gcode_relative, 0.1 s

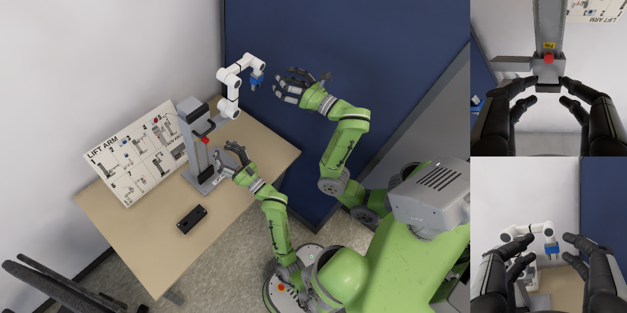R 573 -78 1292, 99 11 0, 11 -99 -12, 44, tips 19 -30 147, 18 30 147, -18 30 146, -18 -30 147. L 588 161 1092, 96 11 26, -11 99 0, 37, tips 19 26 146, 18 -26 146, -18 -27 147, -18 27 147. Base. Camera 164 486 1860, 41 -37 -83, -65 -76 2

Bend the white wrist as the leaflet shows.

M2
